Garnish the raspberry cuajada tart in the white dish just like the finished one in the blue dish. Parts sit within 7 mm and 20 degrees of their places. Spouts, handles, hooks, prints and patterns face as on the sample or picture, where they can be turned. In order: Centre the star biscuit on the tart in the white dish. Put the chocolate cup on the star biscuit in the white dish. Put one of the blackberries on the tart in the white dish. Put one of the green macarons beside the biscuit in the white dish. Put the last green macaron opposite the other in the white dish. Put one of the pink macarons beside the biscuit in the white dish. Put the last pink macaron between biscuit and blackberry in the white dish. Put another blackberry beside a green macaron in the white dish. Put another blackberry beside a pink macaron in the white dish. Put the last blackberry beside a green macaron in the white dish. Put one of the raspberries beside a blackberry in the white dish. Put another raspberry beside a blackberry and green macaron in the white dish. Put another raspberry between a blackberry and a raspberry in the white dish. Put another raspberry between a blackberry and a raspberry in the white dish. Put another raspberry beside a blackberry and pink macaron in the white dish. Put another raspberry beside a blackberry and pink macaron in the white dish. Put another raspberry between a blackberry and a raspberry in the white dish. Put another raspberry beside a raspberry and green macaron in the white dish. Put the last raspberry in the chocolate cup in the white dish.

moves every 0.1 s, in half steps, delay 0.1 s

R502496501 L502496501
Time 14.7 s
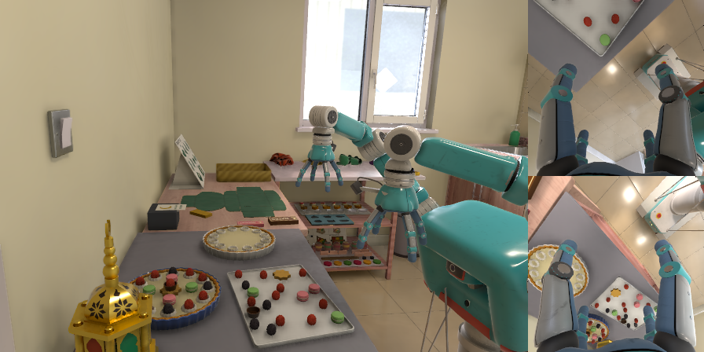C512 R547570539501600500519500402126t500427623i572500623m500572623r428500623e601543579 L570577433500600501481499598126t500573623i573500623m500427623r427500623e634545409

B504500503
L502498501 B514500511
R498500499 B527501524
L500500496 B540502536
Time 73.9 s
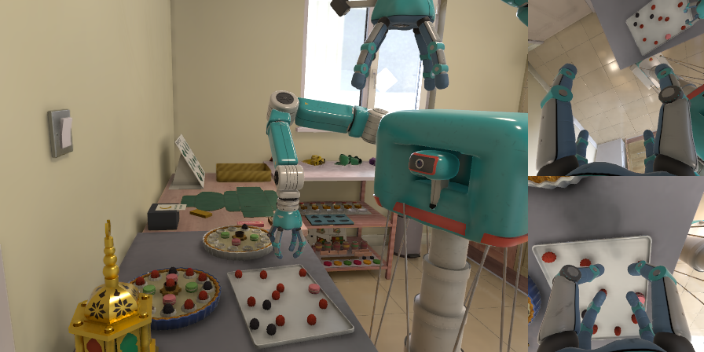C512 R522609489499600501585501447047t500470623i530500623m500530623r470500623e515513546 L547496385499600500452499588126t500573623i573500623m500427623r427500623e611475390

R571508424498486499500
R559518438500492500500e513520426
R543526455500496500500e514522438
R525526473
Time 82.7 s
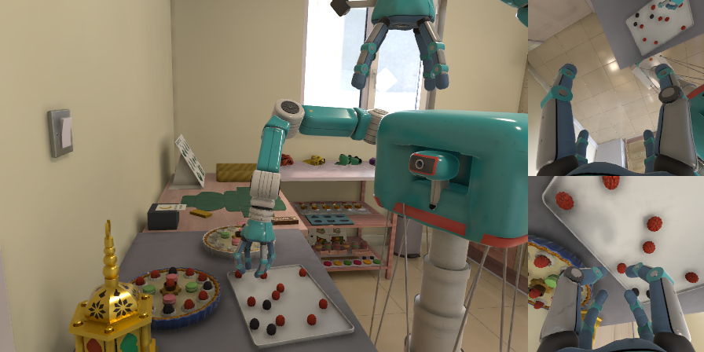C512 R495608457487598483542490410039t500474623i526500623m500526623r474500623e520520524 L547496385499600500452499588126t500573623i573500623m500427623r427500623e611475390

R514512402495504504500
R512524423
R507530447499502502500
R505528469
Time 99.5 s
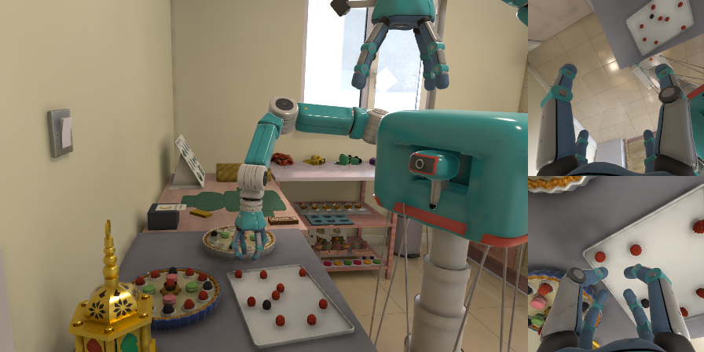C512 R494608481498600497553499415035t500476623i524500623m500524623r475500623e515518541 L547495385499600500452499588126t500573623i573500623m500427623r427500623e611475390

R539500403504500497500
R536504404503500499500
R535514410503500499500
R528522429
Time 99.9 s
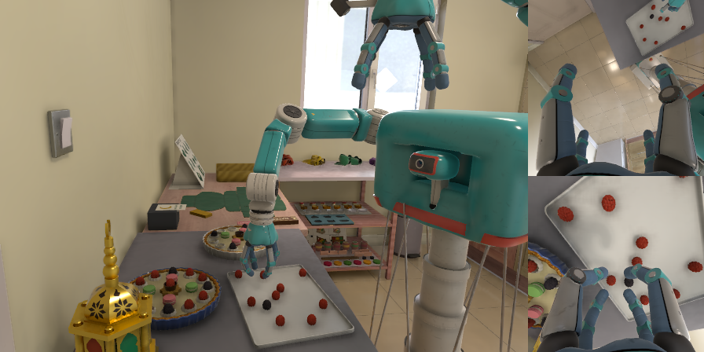C512 R501610460500600500553500415035t500476623i524500623m500524623r475500623e521524522 L548496385499600500452499588126t500573623i573500623m500427623r427500623e611475390

R521528450
R512528472
R505522489
R501510498
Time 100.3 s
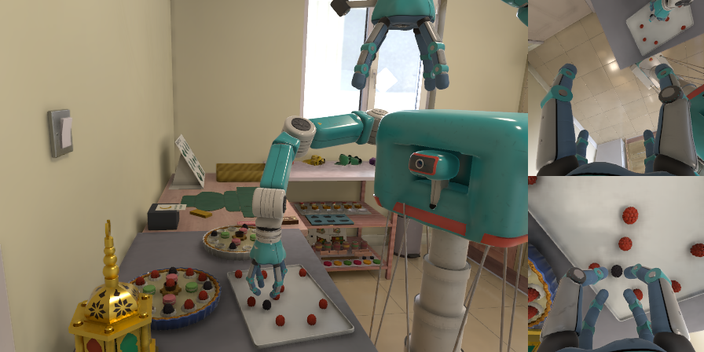C512 R504616453500600500553500415035t500476623i524500623m500524623r475500623e525531514 L547496385499600500452499588126t500573623i573500623m500427623r427500623e611475390

R502502501
hold
hold
R499516502t500505500i496500500m500495500r504500500e505508494
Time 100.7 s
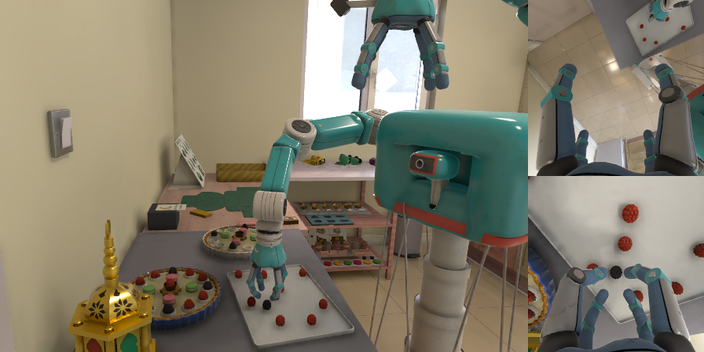C512 R504617453500600500553500415035t500476623i524500623m500524623r475500623e525531514 L547496385499600500452499588126t500573623i573500623m500427623r427500623e611475390

R501534503m500494500
R504534502t500505500i496500500r505500500
R502522501t500505500i495500500m500494500r505500500
R503510499t500505500m500494500r505500500
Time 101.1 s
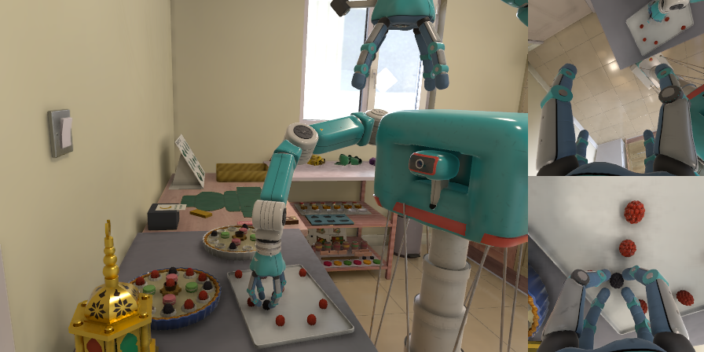C512 R504624453500600500553500415024t500482623i520500623m500519624r480500623e526536512 L547496385499600500452499588126t500573623i573500623m500427623r427500623e611475390

Rt500505500i495500500m500494500r505500500
Rt500505500i495500500m500494499r505500500
Rt500500499i495500500m500499499r505500500
Rt500500499i497500500r500500499
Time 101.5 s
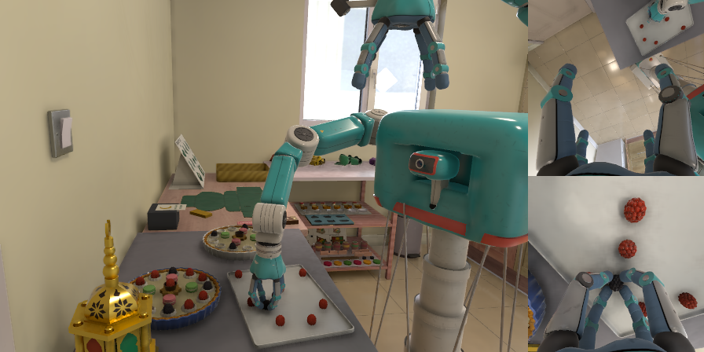C512 R504624453500600500553500415018t500485624i516500624m500516624r484500624e527536512 L547496385499600500452499588126t500573623i573500623m500427623r427500623e611475390

Rt500506497i495500497m500492496r506500497
hold
R499494502m500492497
R501484503t500505498i496500498
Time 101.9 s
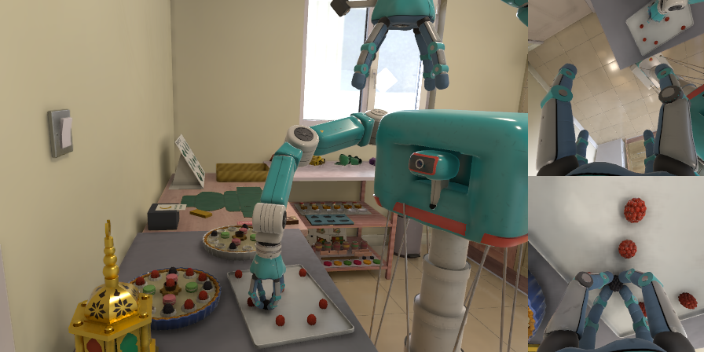C512 R504624453500600500553500415016t500486623i515500623m500515623r484500623e526536512 L547496385499600500452499588126t500573623i573500623m500427623r427500623e611475390

R501472503
R503458513
R502448530
R499448558e468438558
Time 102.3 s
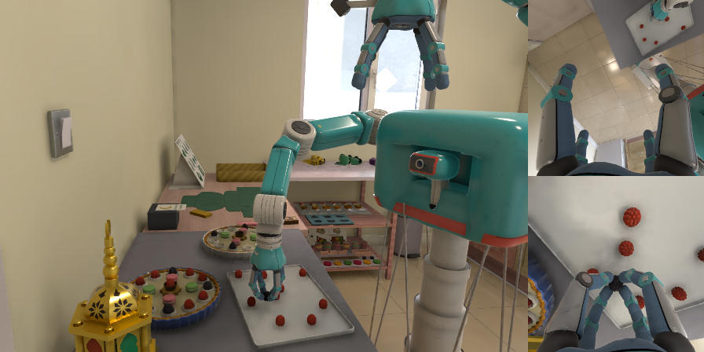C512 R504616456500600500553500415016t500486623i515500623m500515623r484500623e523529517 L547496385499600501452499588126t500573623i573500623m500427623r427500623e611475390

R499458585500498500500e465438577
R500470601e469446587 Le502500501
R502482606501496498500e476458591
R501488608
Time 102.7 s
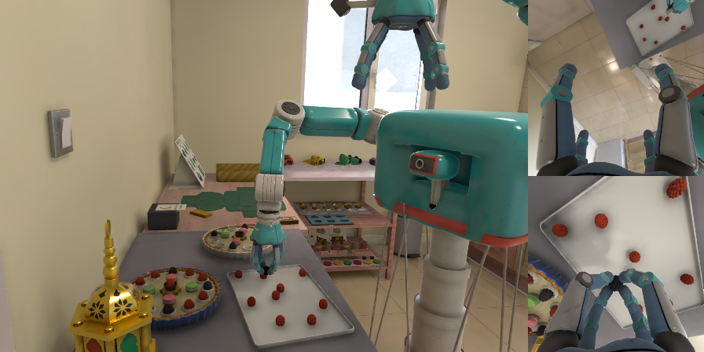C512 R504610476500600500555500416016t500486623i515500623m500515623r484500623e517517535 L547496385499600501452499588126t500573623i573500623m500427623r427500623e612475390

R501494608500496500500
R501496611500496500500
R500496610501496498500e501480590
R501498608503496499500e507478582
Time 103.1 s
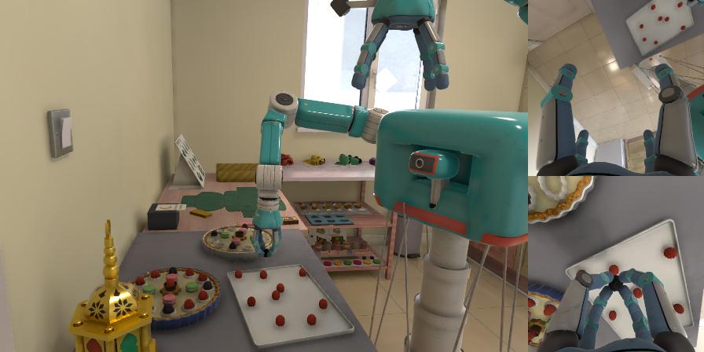C512 R504609500500600500557500418016t500486623i515500623m500515623r484500623e515511556 L547496385499600501452499588126t500573623i573500623m500427623r427500623e612475390

R501498608502496501500e512482585
R500496610500496500500e518488592
R501496608500496500500e523488591
R500498606e529488584
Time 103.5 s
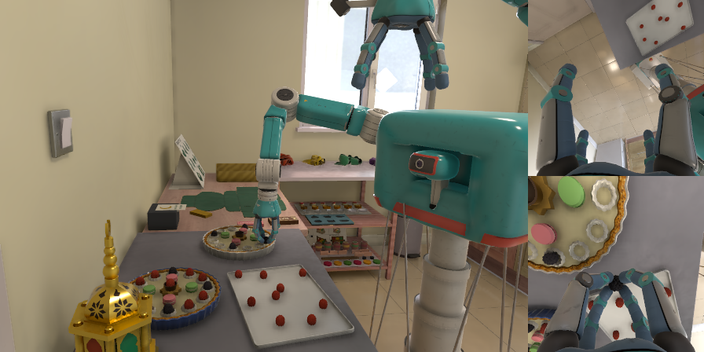C512 R504609523500600500559500420016t500486623i515500623m500515623r484500623e520508576 L547495385499600500452499588126t500573623i573500623m500427623r427500623e612475390

R500498601500498500500
R499500585500498500500
R500504570
R501508546
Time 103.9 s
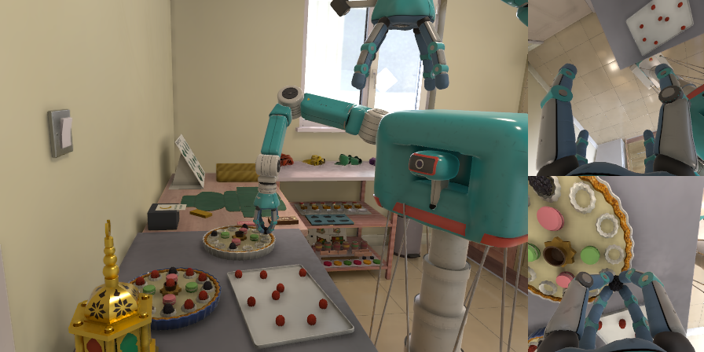C512 R504610542500600500560500420016t500486623i515500623m500515623r484500623e526507590 L548495385499600500452499588126t500573623i573500623m500427623r427500623e611475391

R501510525m499494498
R501506512
hold
hold
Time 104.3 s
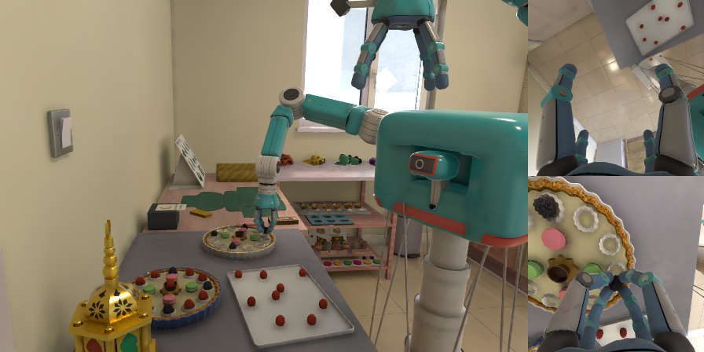C512 R504612546500600500560500420016t500486623i515500623m500515624r484500623e527508592 L547496385499600500452499588126t500573623i573500623m500427623r427500623e611475391

hold
R501516498
R501534498
R500534500
R500522500
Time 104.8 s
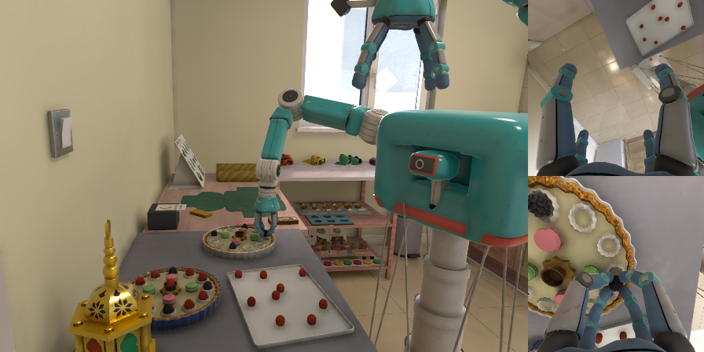C512 R504617545500600500560500420016t500486623i515500623m500515624r484500623e525511590 L547496385499600500452499588126t500573623i573500623m500427623r427500623e611475390

R502508501
hold
hold
Rt500503499i497500499m499496499r505500498
Rt500501500i499500500m500498500r502500500
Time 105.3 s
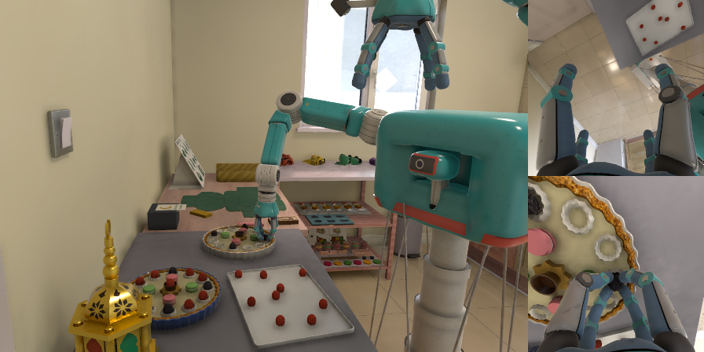C512 R504619545500600500560500420016t500486623i515500623m500515624r484500623e525512590 L548496385499600500452499588126t500573623i573500623m500427623r427500623e611475390

Rt500499500i501500500m500501500r499500500
R502496501t500498500i502500500m500502500r498500500
R502494501t500497500i503500500m500504500r496500500
R502488501t500496500i505500500m500505500r495500500
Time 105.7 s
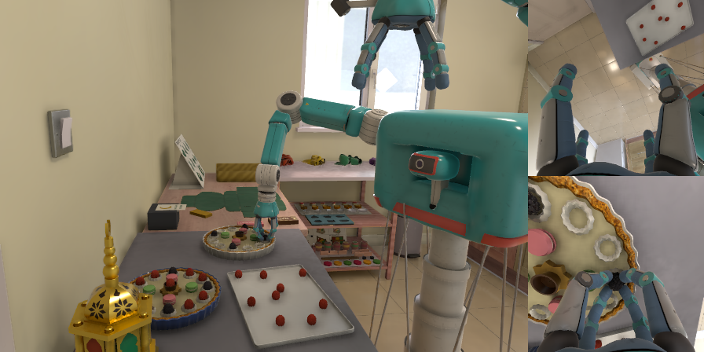C512 R504619545500600500560500420019t500484624i516500623m500516624r483500623e525511590 L547496385499600500452499588126t500573623i573500623m500427623r427500623e611475390

R502480501t500492500i507500500m500508500r493500500
R501474498t500494499r495500500
R498466481
R496462460m500502499
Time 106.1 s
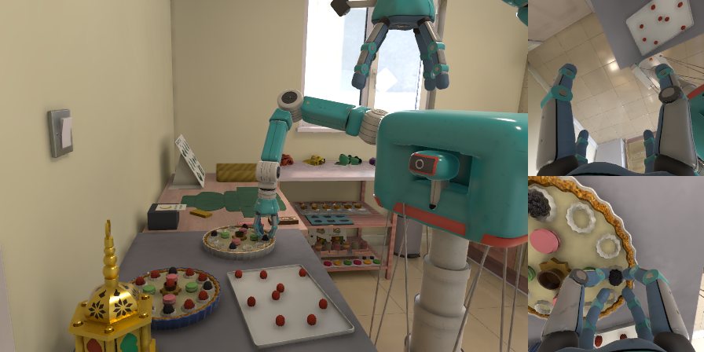C512 R504615545500600500560500420033t500477623i523500623m500523624r477500623e526509591 L548496385499600500452499588126t500573623i573500623m500427623r427500623e611475390

R494468434i501500500
R493478413
R491486399
R493494395
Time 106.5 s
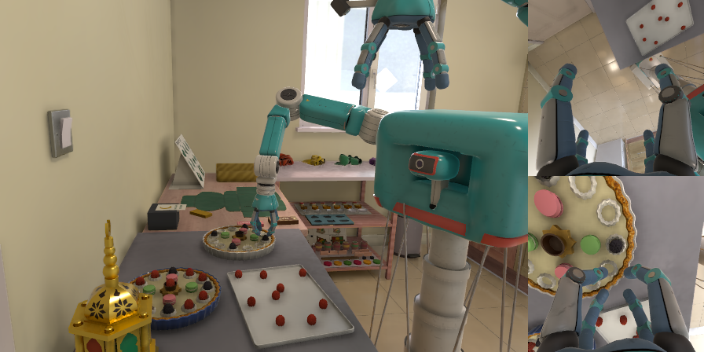C512 R502609529500600500560500420035t500476623i524500623m500524623r476500623e520509579 L547496385499600500452499588126t500573623i573500623m500427623r427500623e611475390

R493496395e473510408
R491498394e479514406
R491496394e486516410
R492498397e491520408
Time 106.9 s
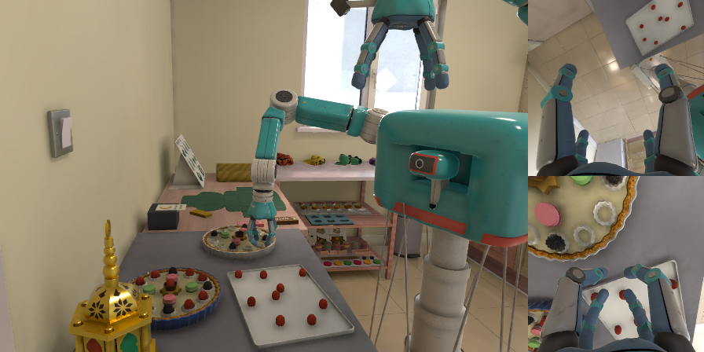C512 R500609506500600500560500420035t500476623i524500623m500524623r476500623e516512559 L548496385499600500452499588126t500573623i573500623m500427623r427500623e611475390

R490496396
R490496396
R491498394
R492500397
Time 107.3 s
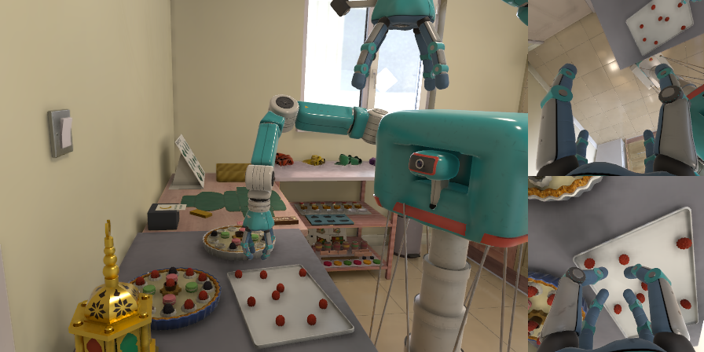C512 R497609480500600500560500420035t500476623i524500623m500524623r476500623e516518539 L547496385499600500452499588126t500573623i573500623m500427623r427500623e611475390

R493506400
R492510406e530544407
R494520425e533544418
R496528446
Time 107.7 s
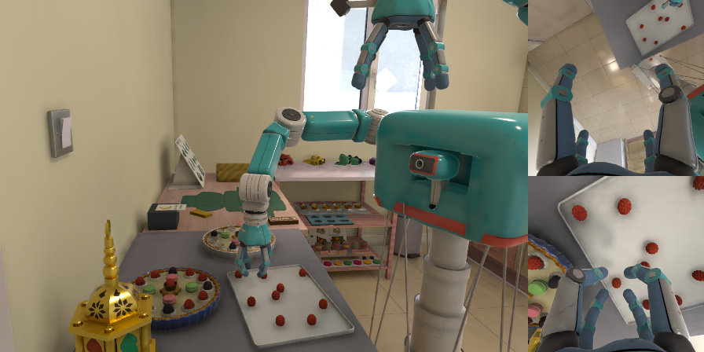C512 R495612460500600500561500420035t500476623i524500623m500524623r476500623e521527520 L547496385499600500452499588126t500573623i573500623m500427623r427500623e612475390

R497528471
R499522488
R499510497
hold
